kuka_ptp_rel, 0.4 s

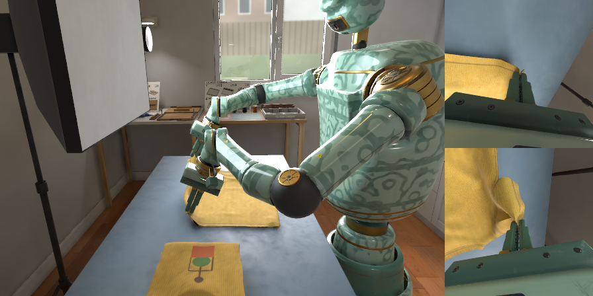R joints 83 43 -84 104 76 -89 -8, 590 -198 110, 50 -1 -87, 86 15 49, 4. L joints 64 27 -67 98 72 -105 5, 563 119 56, 40 0 -92, 92 1 40, 3. Torso joints 281. Base. Camera 439 844 461, 4 -95 -30, -100 -3 -2

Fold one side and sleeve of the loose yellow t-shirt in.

R: PTP_REL {A1 -2.37, A2 5.21, A3 -0.20, A4 13.59, A5 -5.17, A6 -4.13, A7 17.47}
R: GRIP(5.9)
L: PTP_REL {A1 -2.42, A2 2.38, A3 -1.37, A4 7.23, A5 -7.03, A6 0.10, A7 4.39}
L: GRIP(0.0)
